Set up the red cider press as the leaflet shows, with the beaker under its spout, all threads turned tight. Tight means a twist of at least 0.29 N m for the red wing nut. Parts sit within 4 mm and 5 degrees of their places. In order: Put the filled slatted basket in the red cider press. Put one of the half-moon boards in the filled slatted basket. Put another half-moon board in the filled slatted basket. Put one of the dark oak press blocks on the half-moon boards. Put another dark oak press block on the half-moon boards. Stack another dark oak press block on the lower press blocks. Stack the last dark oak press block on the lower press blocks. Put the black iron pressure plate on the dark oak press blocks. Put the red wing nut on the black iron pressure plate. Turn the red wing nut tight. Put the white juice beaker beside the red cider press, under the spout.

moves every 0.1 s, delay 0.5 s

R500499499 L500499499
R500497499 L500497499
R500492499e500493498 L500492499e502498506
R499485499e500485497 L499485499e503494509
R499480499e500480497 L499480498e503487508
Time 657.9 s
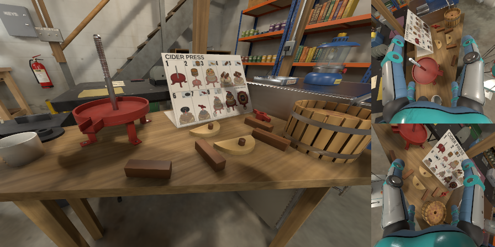C527 R553458301453566558583510555126t500427623i572500623m500572623r428500623e629467246 L425451305574555540564462433126t500573623i573500623m500427623r427500623e353481259 E515526

R500476499e499479498 L500476498e503483508
R500475499e499478498 L500476499e503481506
R500477499e500478497 L500477500e502481503
R500478499e500478497 L500477500e502481503
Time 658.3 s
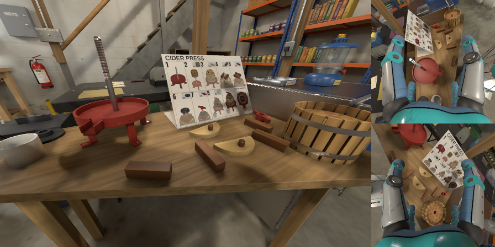C527 R553457301453566558583510555126t500427623i572500623m500572623r428500623e629467246 L425450305574555540564462433126t500573623i573500623m500427623r427500623e354482262 E515526

R500476500e500477497 L500476499e502480503
R500477500e500478497 L500477499e502481502
R500477499e500478498 L499477500e502481503
R500478499e500478498 L500477500e502481503
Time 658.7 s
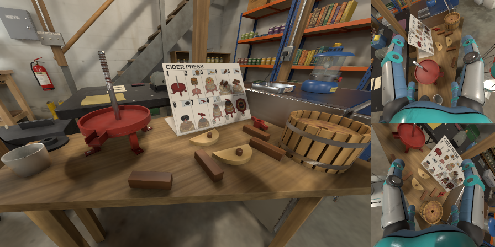C527 R553457301453566558583510555126t500427623i572500623m500572623r428500623e629467245 L425449305574555540564462433126t500573623i573500623m500427623r427500623e355483264 E515526

R500477500e500478498 L500477499e501481502
R500478500e500479498 L500479499e501482502
R499481499e500482498 L500482500e502485502
R499480499e500481498 L500480500e502483503
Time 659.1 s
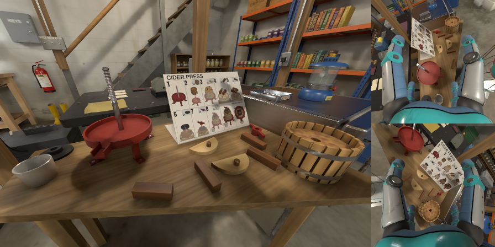C527 R553457301453566558583510555126t500427623i572500623m500572623r428500623e629466244 L425450305574555539564462433126t500573623i573500623m500427623r427500623e356483266 E515526

R500481500e500482498 L500481499e502484503
R500482500e500483499 L500482499e502485503
R500483499e501483498 L500483499e503487504
R500487499e502485497 L500487499e503491504
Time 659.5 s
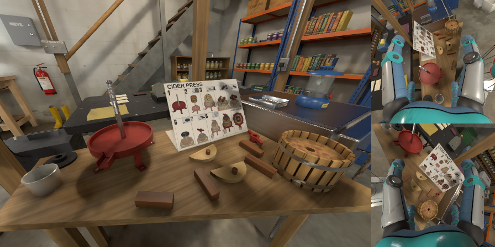C527 R553457301453566558583510555126t500427623i572500623m500572623r428500623e628465243 L425450305574555539564462433126t500573623i573500623m500427623r427500623e356484267 E515526

R500494499 L500493500e503497504
hold
R500498500
hold
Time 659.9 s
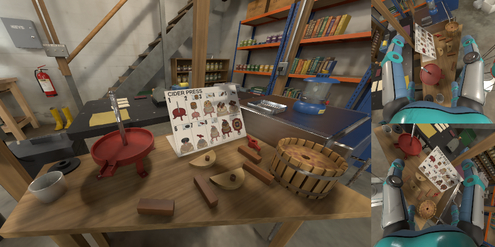C527 R553458301453566558583510555126t500427623i572500623m500572623r428500623e629467243 L425451305574555540564462433126t500573623i573500623m500427623r427500623e357486269 E515526

hold
hold
E502503
E505506
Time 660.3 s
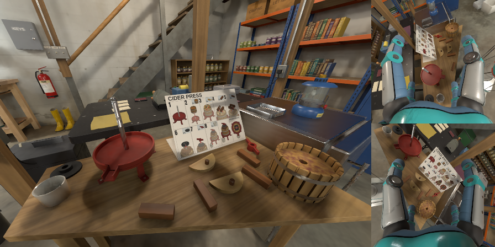C527 R553460302453566558583510555126t500427623i572500623m500572623r428500623e629466242 L425452306574555540564462433126t500573623i573500623m500427623r427500623e358487270 E515526

E506507
hold
hold
hold
hold
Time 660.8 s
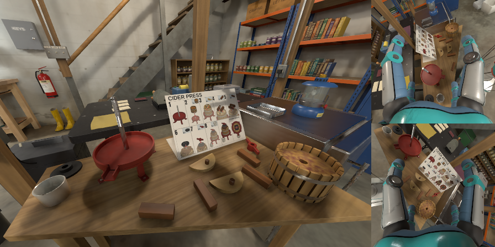C527 R553459301453566559583510555126t500427623i572500623m500572623r428500623e629466242 L425452306574555539564462433126t500573623i573500623m500427623r427500623e358487270 E515527

hold
hold
hold
Li501500500r499500500
Li507500497r493500497
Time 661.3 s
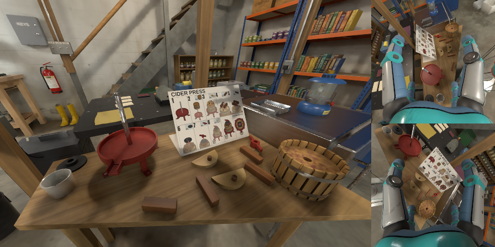C528 R555459300454566559584510553126t500427623i572500623m500572623r428500623e629466239 L427451307575555538562462432126t500573623i573500623m500427623r427500623e359486273 E516528

Li514500492r486500492
Li515500491r485500491
hold
Li511500492r489500492
Li508500494r492500494
Li506500495r494500495
Li504500497r496500497
Ri502500499r498500499
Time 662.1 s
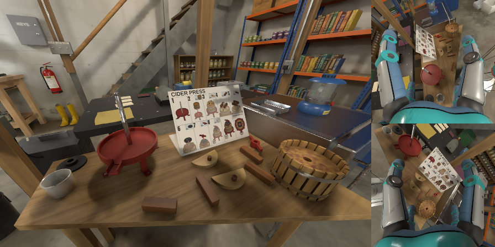C528 R555459300454566559584510553126t500427623i572500623m500572623r428500623e629466239 L427451307575555538562462432126t500573623i587500615m500427623r413500615e359486273 E516528

Ri508500496r492500496
Ri516500491r484500491
Ri516500491r484500491
hold
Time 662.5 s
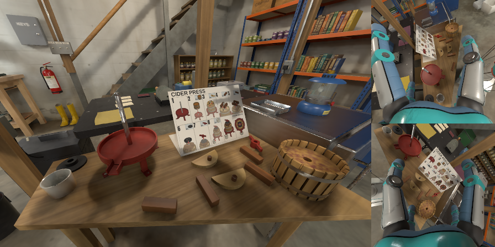C528 R555459300454566559584510553126t500427623i572500623m500572623r428500623e629466239 L427451307575555538562462432126t500573623i595500609m500427623r405500609e359486273 E516528

Ri510500493r490500493
Ri508500494r492500494
hold
hold
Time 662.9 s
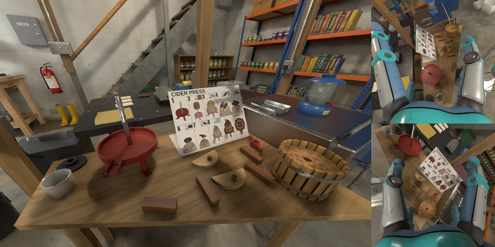C528 R555459300454566559584510553126t500427623i587500615m500572623r413500615e629466239 L427451307575555538562462432126t500573623i597500608m500427623r403500608e359486273 E516528

B501500497
B503500486
B506500470
R501499499 B509499456
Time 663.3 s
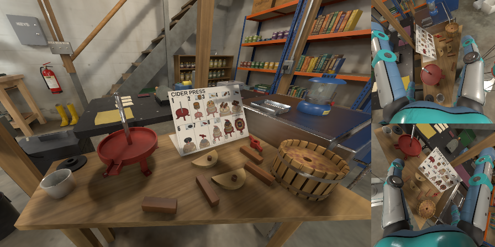C528 R555459300454566559584510553126t500427623i595500609m500572623r405500609e629466239 L427451307575555538562462432126t500573623i597500608m500427623r403500608e359486273 E516528

B512498444
L502499501 B514497436
R501499500 L501499501 B515496433
B516494435
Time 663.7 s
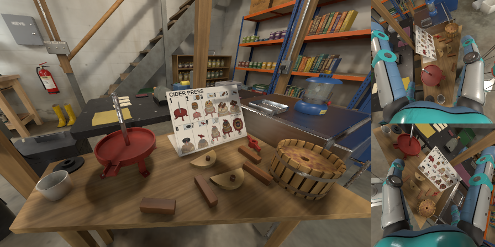C528 R555458300454566560584510553126t500427623i596500609m500572623r404500609e629466241 L427451307575554538562462431126t500573623i597500608m500427623r403500608e358487271 E516528

B516492441
B515490451
B512488464
L499499499 B508487478
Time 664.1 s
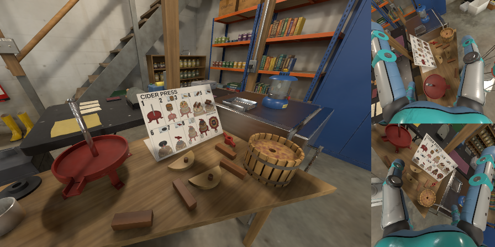C528 R555458300454566559584510553126t500427623i596500609m500572623r404500609e629466242 L427451307575554538562462431126t500573623i597500608m500427623r403500608e357486268 E516528

B505485489
R498498499 L498498496 B501484497
hold
hold
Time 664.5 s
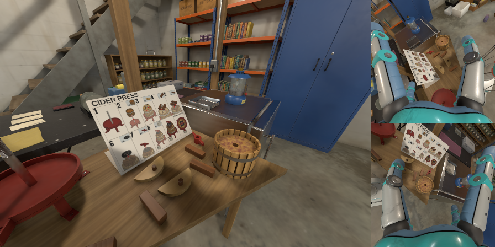C528 R555459300454566559584510553126t500427623i596500609m500572623r404500609e629466239 L427451308575555538562462432126t500573623i597500608m500427623r403500608e359486273 E516528

hold
hold
L500499501
hold
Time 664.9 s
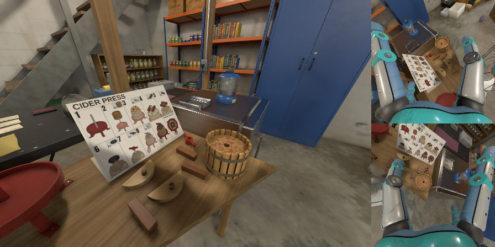C528 R555458300454566559584510553126t500427623i596500609m500572623r404500609e629465239 L427451307575555538562462432126t500573623i597500608m500427623r403500608e359486273 E516528

hold
hold
hold
R500499500490515514500t500506500m500494500 L500499500483488491500t500494500m500506500 B500500500
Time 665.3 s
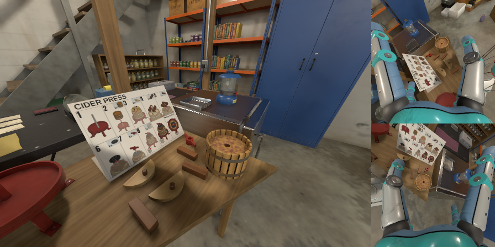C528 R555458301454566559584510553126t500427623i596500609m500572623r404500609e629465239 L427451307575555538562462432126t500573623i597500608m500427623r403500608e359486273 E516528

R500499499479530527500t500512500m500488500 L500499499466475483500t500488500m500512500
R500499500475535531500t500512500m500489500 L500499500460471480500t500488500m500512500
R500498497475535532500t500510499m500490499 L500498498460471479500t500490500m500511500
R500498496476535533500t500507500m500490500 L500498498460471479500t500493500m500511500
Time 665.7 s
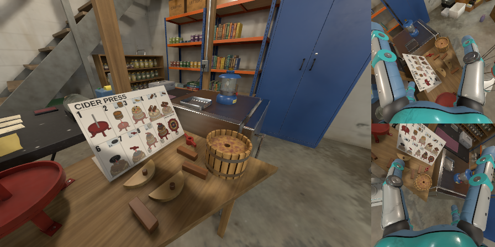C528 R555458301454566559584510553126t500427623i596500609m500572623r404500609e629466239 L427451307575555538562462432126t500573623i597500608m500427623r403500608e359486273 E516528

R501499499475536532500t500505500m500489500 L501499501460471480500m500511500
R500499501475536532500t500505500m500488500 L501499501460471480500t500496500m500511500
R499499500475535532500t500506500m500489500 L499499499460471480500t500494500m500511500
R499498498476535532500t500507500m500489500 L499499499460471479500t500493500m500511500
